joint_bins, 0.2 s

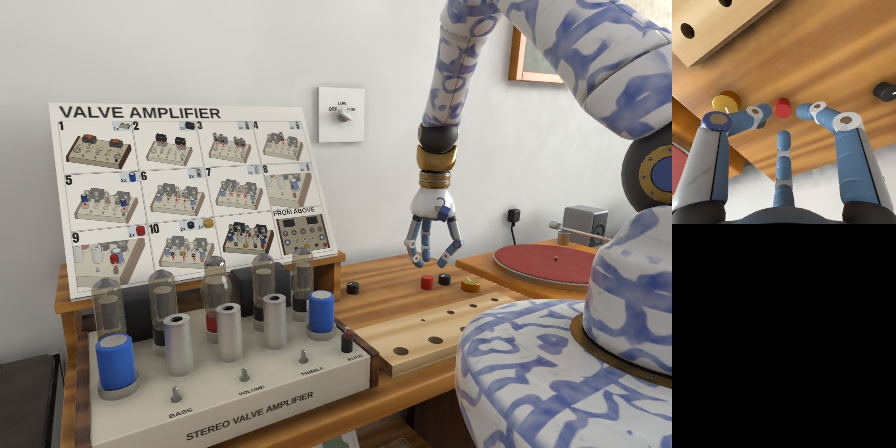R joints -1 40 -21 102 20 41 -61, 535 -118 868, 0 0 -100, 86 50 0, 33, tips 0 -25 146, 21 12 146, -22 12 147. Torso joints 547. Base. Camera -84 456 1151, 84 -48 -25, -49 -87 1

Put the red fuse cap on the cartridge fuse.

132 135 130 122 130 127 126 60 128 128 128 128 128 128 128 128 128 128 128 128 128
